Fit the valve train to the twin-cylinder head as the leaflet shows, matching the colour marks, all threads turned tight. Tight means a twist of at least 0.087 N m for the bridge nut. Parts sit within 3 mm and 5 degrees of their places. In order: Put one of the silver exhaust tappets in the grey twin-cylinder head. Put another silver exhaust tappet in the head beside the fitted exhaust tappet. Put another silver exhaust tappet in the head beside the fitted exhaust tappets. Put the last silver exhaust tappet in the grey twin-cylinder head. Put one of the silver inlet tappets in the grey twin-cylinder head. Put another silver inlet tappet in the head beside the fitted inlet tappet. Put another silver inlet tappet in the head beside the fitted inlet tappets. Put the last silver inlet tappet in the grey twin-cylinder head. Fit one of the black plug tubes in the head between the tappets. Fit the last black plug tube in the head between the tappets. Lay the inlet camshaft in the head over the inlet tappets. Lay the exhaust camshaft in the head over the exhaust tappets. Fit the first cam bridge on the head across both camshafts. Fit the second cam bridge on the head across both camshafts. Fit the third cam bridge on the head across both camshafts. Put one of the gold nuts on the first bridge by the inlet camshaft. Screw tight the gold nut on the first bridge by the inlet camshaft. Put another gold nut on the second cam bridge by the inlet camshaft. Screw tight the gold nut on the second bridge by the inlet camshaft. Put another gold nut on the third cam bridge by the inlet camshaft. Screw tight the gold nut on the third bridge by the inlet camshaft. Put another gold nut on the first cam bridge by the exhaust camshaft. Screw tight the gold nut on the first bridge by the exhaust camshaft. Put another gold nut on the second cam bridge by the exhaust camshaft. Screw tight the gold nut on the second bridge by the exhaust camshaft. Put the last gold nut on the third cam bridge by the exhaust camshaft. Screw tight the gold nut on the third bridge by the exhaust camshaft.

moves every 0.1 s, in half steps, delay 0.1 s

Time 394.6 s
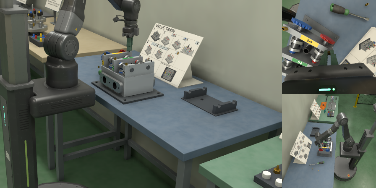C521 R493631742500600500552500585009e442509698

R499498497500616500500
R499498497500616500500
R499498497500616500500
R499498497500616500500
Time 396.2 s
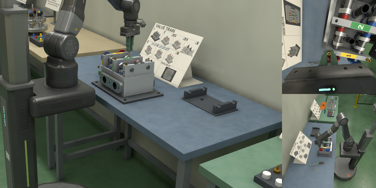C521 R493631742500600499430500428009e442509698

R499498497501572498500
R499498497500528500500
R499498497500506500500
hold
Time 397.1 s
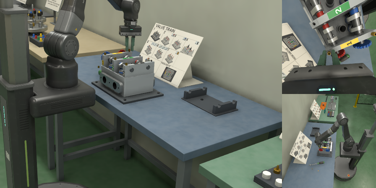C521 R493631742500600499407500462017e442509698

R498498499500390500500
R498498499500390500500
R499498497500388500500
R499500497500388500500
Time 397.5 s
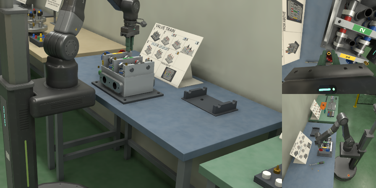C521 R493631742501600500455500411017e442509698

R500500500500390500500
R500498500500390500500
R498498499500388500500
R499498497500388500500
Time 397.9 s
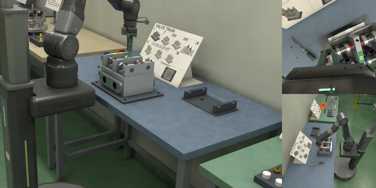C521 R493631742501600500536500407017e442509698

R499500497500390500500
R498500499500390500500
R498498499500390500500
R498498499500388500500
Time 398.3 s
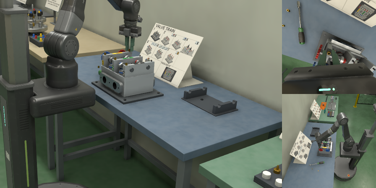C521 R493631742500600501593500464017e442509698

R499498497500388500500
R499500497500390500500
R498500499500390500500
R498498499500388500500
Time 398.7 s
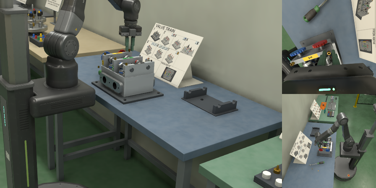C521 R493631742499600501590500544017e442509698

R498498499500388500500
R499498497500390500500
R499500497500390500500
R499500497500388500500
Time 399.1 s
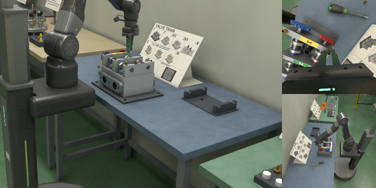C521 R493631742499600500528501596017e442509698

R498498499500388500500
R498498499502392501490
R500498500502408501500
R501500498501430498500
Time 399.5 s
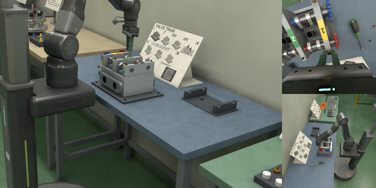C521 R493631742499600499444500583017e443509698

R499500497501460498500
hold
R499500497500498500500
R499500497500500500497
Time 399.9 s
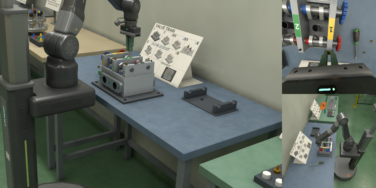C521 R493631742500600500429500571009e442509698

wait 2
R498500496500548500500
R498500496500598500500
R499500497500616500500
R499500497500616500500
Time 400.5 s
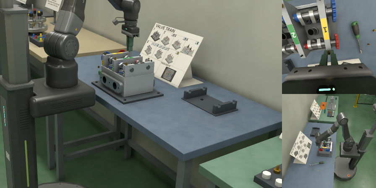C521 R493631742500600500458500591009e442509698

R499500497500616500500
R498500499500616500500
R498500499500616500500
R498500499500616500500
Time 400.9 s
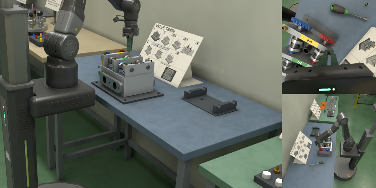C521 R493631742500600500542500591009e442509698

R498500499500616500500
R498500499500616500500
R498500499500618500500
R498500499500618500500
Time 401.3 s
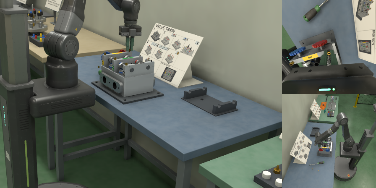C521 R493631742500600500596500526009e442509698

R499500497502616501500
R499500497502616501500
R499500497500616500500
R499500497500616500500
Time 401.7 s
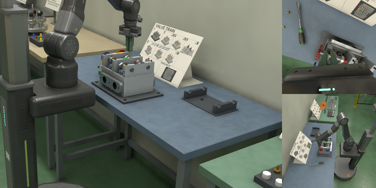C521 R493631742500600501582500443009e442509697

R499500497500616500500
R499500497500616500500
R499500497500616500500
R499500497500616500500
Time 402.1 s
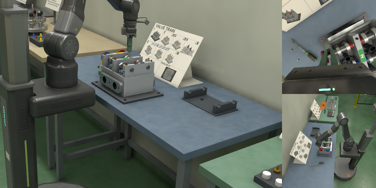C521 R493631742501600500510500400009e442509698

R499500497500616500500
R499500497500616500500
R499500497500616500500
R499500497500608500508
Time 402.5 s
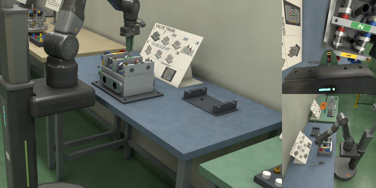C521 R493631742500600499430500428009e442509698

R499500497500570500500
R499500497500530500500
hold
hold
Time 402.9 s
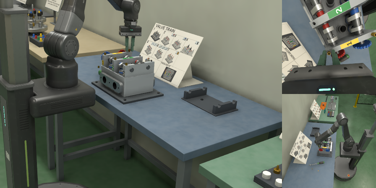C521 R493631742500600499403500475017e443509698

hold
hold
R499498497501454498500
R499498497501408498500
R498498499500390500500
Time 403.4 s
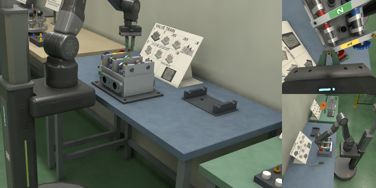C521 R493631742500600499407500463017e442509698

R498498499500388500500
R498500499500388500500
R499500497500390500500
R500498500500390500500
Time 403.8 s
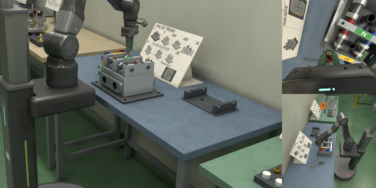C521 R493631742501600500475500403017e442509698

R500498500500388500500
R498498499500388500500
R499500497500390500500
R499500497500390500500
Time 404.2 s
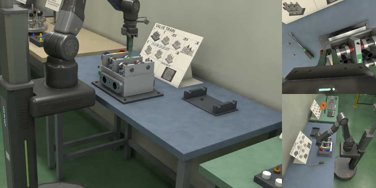C521 R493631742501600501555500416017e442509698

R498498499500388500500
R498498499500388500500
R498498499500390500500
R499500497500390500500
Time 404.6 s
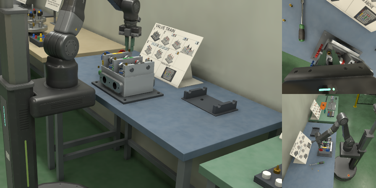C521 R493631742500600501599500484017e442509698

R499500497500388500500
R499500497500388500500
R498498499500390500500
R498498499500390500500
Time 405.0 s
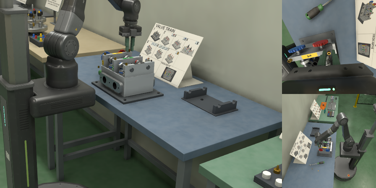C521 R493631742499600500584500554017e443509698

R498498499501388498500
R499500497501388498500
R499500497500390500500
R499498497500390500500
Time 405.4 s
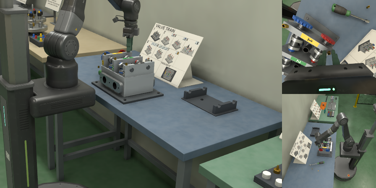C521 R493631742500600500517500599017e442509698

R498498499500392500490
R498498499500408500500
R498500499500428500500
R499500497500460500500
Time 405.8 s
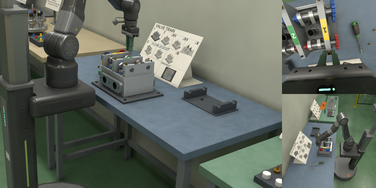C521 R493631742500600499444500583017e442509698

R499500497500486500500
hold
R499500497500500500497
hold
hold
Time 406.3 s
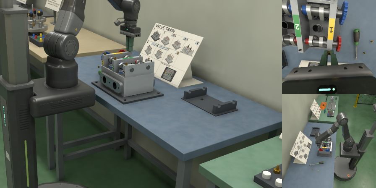C521 R493631742500600499429500571009e442509698

R499500497500550500500
R499500497500598500500
R499500497500614500500
R499500497500616500500
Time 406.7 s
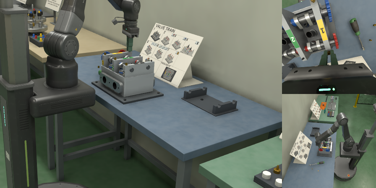C521 R493631742499600500468500595009e442509698

R499500497500616500500
R499500497500616500500
R499500497500616500500
R499500497500616500500
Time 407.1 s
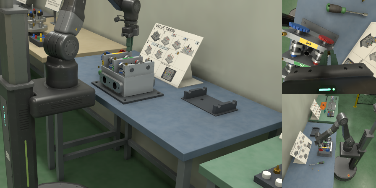C521 R493631742499600501552500585009e443509698

R499500497500616500500
R499500497500616500500
R499500497500616500500
R499500497500616500500
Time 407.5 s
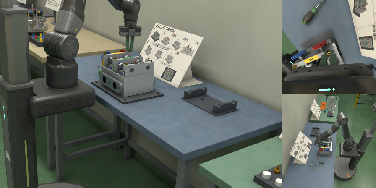C521 R493631742500600501599500516009e442509698

R499500497499616502500
R499500497499616502500
R499500497500616500500
R499500497500616500500
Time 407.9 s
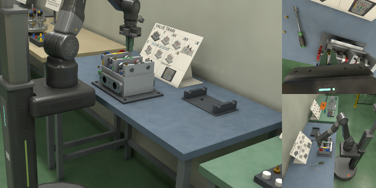C521 R493631742500600501576500435009e442509698

R499500497500616500500
R499500497500616500500
R499500497500616500500
R499500497500618500500
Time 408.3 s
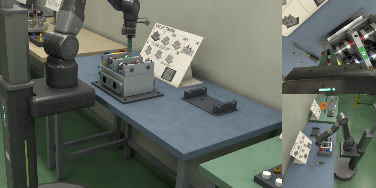C521 R493631742501600500488500401009e442509698

R499500497500618500500
R499500497500616500500
R498500499500616500500
R498500499500608500508
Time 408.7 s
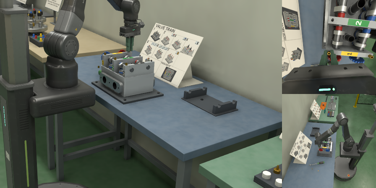C521 R493631742500600500416500445009e442509698

R498500499500570500500
R499500497500528500500
hold
R498498499
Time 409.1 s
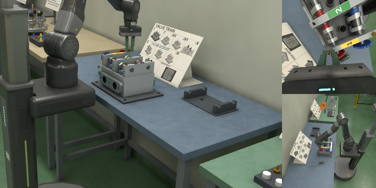C521 R493631742500600499403500475017e442509698

R498498499500500500500
hold
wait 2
R498498499500454500500
R498498499500408500500
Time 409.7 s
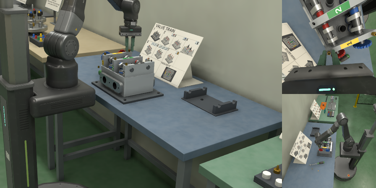C521 R493631742500600499404500471017e442509698

R499500497500390500500
R499500497500388500500
R498498499500388500500
R500498500500390500500
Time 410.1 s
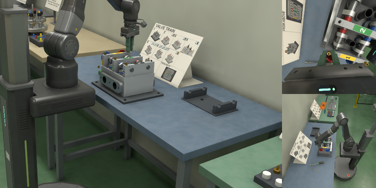C521 R493631742501600500465500406017e442509698

R501500498500390500500
R499500497500390500500
R498498499500388500500
R498498499500388500500
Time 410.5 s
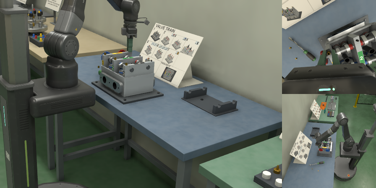C521 R493631742501600500536500407017e442509698

R498498499500390500500
R498500499500390500500
R498500499500388500500
R499498497500388500500
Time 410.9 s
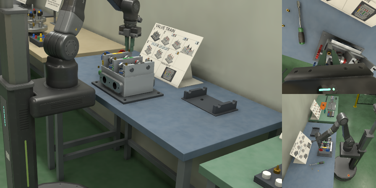C521 R493632742500600501597500474017e442509698

R499498497500390500500
R499498497500390500500
R498500499500388500500
R498500499500388500500
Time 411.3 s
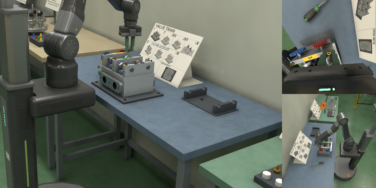C521 R493631742500600501584500554017e442509698

R498500499500390500500
R499498497500390500500
R499498497500390500500
R499498497500388500500
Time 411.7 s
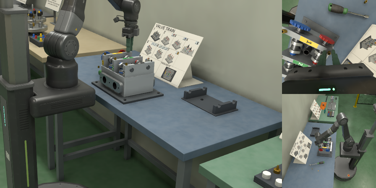C521 R493631742499600500528500596017e443509698

R498500499500388500500
R498500499500392500490
R498498499500408500500
R499498497500428500500
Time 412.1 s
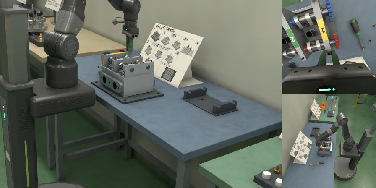C521 R493631742499600499450500586017e443509698

R501498498502460501500
hold
R498500499500498500500
hold
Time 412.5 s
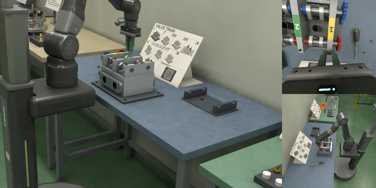C521 R493631742499600500430500571015e443509698

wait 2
R499500497500500500497
R499500497500508500500
R499500497500548500500
R499500497500590500500
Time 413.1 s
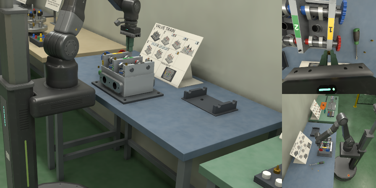C521 R493631742499600500434500575009e443509698

R499500497500610500500
R499500497498614499500
R499500497498614499500
R499500497500614500500
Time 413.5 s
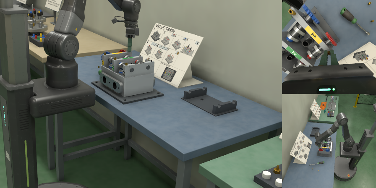C521 R493631742499600500509500600009e443509698

R498500499500614500500
R499500497500612500500
R499500497500612500500
R499500497500614500500
